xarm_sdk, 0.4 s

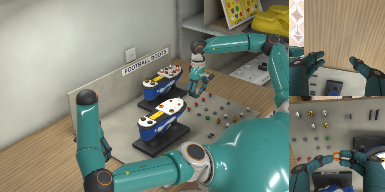R 513 -118 155, 0 -1 -100, -27 96 -1, 13, tips 0 -17 129, 12 14 131, -12 13 131. L 349 457 177, 0 -1 -100, 91 41 0, 62, tips 0 40 145, 12 -39 146, -12 -39 147. Base. Camera -741 850 1076, 76 -42 -50, -51 -86 -5
right.set_servo_cartesian([512.7, -117.6, 154.7, -179.7, -0.1, -164.1])
right.set_gripper_position(87)
right.move_thumb(0.0, -16.7, 129.3)
right.move_index(11.5, 14.2, 130.5)
right.move_middle(-11.5, 12.6, 130.5)
left.set_servo_cartesian([349.3, 457.4, 176.8, -179.9, 0.6, 113.9])
left.set_gripper_position(420)
left.move_thumb(0.0, 40.4, 145.1)
left.move_index(11.5, -39.1, 146.4)
left.move_middle(-11.5, -38.9, 146.6)
base.move(0.0, 0.0, 0.0)

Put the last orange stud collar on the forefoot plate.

right.set_servo_cartesian([497.2, -31.5, 176.1, -179.8, 0.0, -164.1])
right.set_gripper_position(0)
right.move_thumb(0.0, -12.0, 126.4)
right.move_index(11.5, 10.9, 129.1)
right.move_middle(-11.5, 9.7, 128.5)
left.set_servo_cartesian([349.2, 457.6, 176.9, -180.0, 0.6, 113.9])
left.set_gripper_position(423)
left.move_thumb(0.0, 40.6, 145.1)
left.move_index(11.5, -39.4, 146.4)
left.move_middle(-11.5, -39.3, 146.6)
base.move(0.2, -0.2, 0.0)
